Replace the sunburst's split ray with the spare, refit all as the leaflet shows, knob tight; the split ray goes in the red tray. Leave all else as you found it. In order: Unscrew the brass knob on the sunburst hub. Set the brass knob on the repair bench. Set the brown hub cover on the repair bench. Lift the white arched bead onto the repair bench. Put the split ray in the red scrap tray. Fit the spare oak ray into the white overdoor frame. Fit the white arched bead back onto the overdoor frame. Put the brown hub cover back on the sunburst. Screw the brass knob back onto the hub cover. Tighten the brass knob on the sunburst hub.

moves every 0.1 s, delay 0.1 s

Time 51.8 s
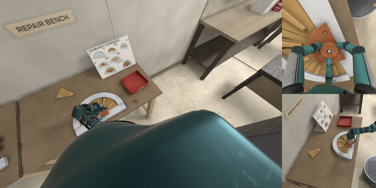C560 R409710320500600500454500411048t500468652i528516652m471516652e454639268 E463561

Rt500514495i484491493m516491494
Rt500518493i479488490m521488491
Rt500517494i480488491
hold
R500499500m519489492
R500496500
R500491500
R500485500
R501480500
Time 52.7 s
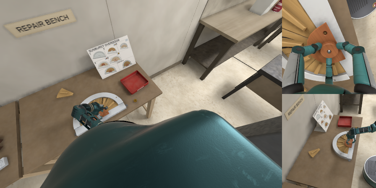C560 R409707320500600500454500411046t500469652i527516652m472516652e455640267 E463561

R503477501
R506476503
R513479507
R519483510
R527490514
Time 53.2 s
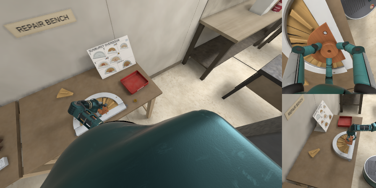C560 R413696322500600500454500411046t500469652i527516652m472516652e458641267 E463561

R532495517
R537498520
R542500522
R546500525
R549499526
